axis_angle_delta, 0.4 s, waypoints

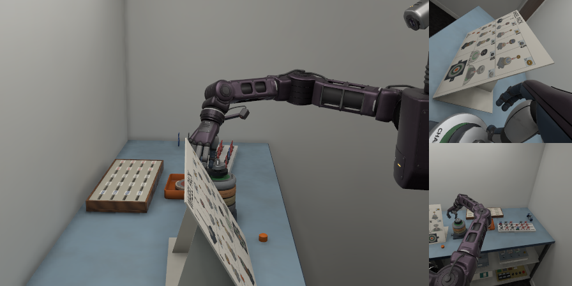R 598 10 1067, 0 0 -100, 26 97 0, 34, tips 14 23 103, 20 69 105, 5 70 106, -8 34 55, -18 33 50. Base. Camera 386 1322 1492, 14 -95 -26, -99 -15 2

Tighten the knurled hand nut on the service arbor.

position: -1.0 -2.7 -0.3; rotation: -0.39 -0.48 0.79 0.1; gripper: 5.4; thumb: -0.9 -2.1 0.0; index: 0.0 0.0 0.0; middle: 0.0 0.0 0.0; ring: 0.0 0.0 0.0; little: 0.0 0.0 -0.1
base: 0.0 0.0 -0.1
